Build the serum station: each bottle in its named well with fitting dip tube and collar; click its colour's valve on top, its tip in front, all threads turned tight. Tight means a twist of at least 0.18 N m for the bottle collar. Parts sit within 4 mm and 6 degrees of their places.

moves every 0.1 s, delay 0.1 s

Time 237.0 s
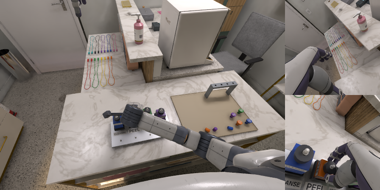C550 R489647335500600500494500600031t515522625i524568626m506568625r490543556l478542551e569622289 L454529367500600500519500402096t515512623i521394624m504394625r487393622l472396602e405525297

R499500500500446500500t500499500r500499505l500499503
R498500500499445500500t500501500r500499503l501498506
R499499500499446501500i499500500r500501505
R499499500499446501500
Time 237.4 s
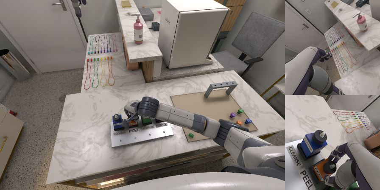C550 R489647335502600501421501562039t515519624i524573626m506573625r490541561l478540557e588607300 L454529367500600500519500402096t515512623i521394624m504394625r487393622l472396602e405525296

R500500500499447501500l500500502
R499499501499448501500r500500502
R499499501499448501500
R498499500499447500500r500499501
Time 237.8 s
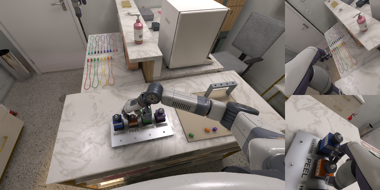C550 R489647335501600501400501502039t515520624i523573625m506573625r490541564l478539559e589598308 L454529367500600500519500402096t515512623i521394624m504394625r487393622l472396602e405525296

R498499499499446500500r500499501
R498499499499447500500
R499499499499446500500
R500500499500446500500
